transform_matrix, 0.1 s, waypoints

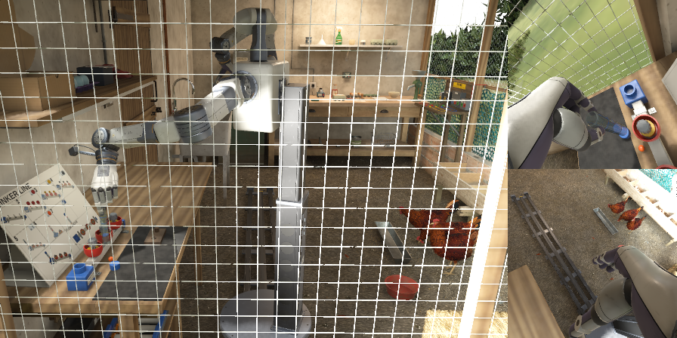R 300 -251 1350, 38 -8 -92, -61 -77 -18, 96, tips 15 -12 123, 21 106 124, 4 106 125, -13 107 122, -28 104 102. L 352 658 1060, 0 0 -100, 45 -89 0, 10, tips 15 -29 124, 15 -63 126, 7 -45 63, -10 -42 56, -22 -42 51. Base. Camera -456 1618 1571, 29 -91 -31, -95 -31 1
right matrix: 0.699 -0.606 0.380 0.300 -0.628 -0.774 -0.080 -0.251 0.343 -0.182 -0.922 1.350; gripper: 0.096; thumb: 0.015 -0.012 0.123; index: 0.021 0.106 0.124; middle: 0.004 0.106 0.125; ring: -0.013 0.107 0.122; little: -0.028 0.104 0.102
left matrix: 0.892 0.452 -0.004 0.352 0.452 -0.892 -0.004 0.658 -0.005 0.002 -1.000 1.060; gripper: 0.010; thumb: 0.015 -0.029 0.124; index: 0.015 -0.063 0.126; middle: 0.007 -0.045 0.063; ring: -0.010 -0.042 0.056; little: -0.022 -0.042 0.051
base: 0.000 0.000 0.000

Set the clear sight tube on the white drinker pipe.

right matrix: 0.699 -0.606 0.379 0.300 -0.628 -0.774 -0.081 -0.251 0.342 -0.181 -0.922 1.350
left matrix: 0.783 0.622 -0.003 0.363 0.622 -0.783 0.003 0.751 0.000 -0.004 -1.000 1.056; gripper: 0.000; thumb: 0.015 -0.038 0.122; index: 0.016 -0.056 0.123; ring: -0.010 -0.043 0.056; little: -0.021 -0.042 0.051
